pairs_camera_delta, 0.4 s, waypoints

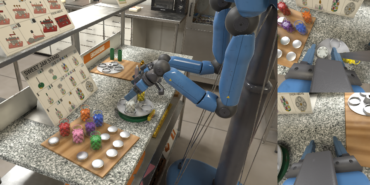R -27 -80 1565, -79 48 37, 11 -49 87, 62. L -41 11 1246, -64 52 56, 36 -44 82, 55. Base. Camera 1623, 4 -87 -50

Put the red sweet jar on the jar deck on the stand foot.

R: position x=+0 y=+0 z=+0 | L: position x=-34 y=-5 z=-31 rotation rx=+0.3 ry=+0.1 rz=-0.1 | base forward=+0 left=+0 turn_left=+0.0
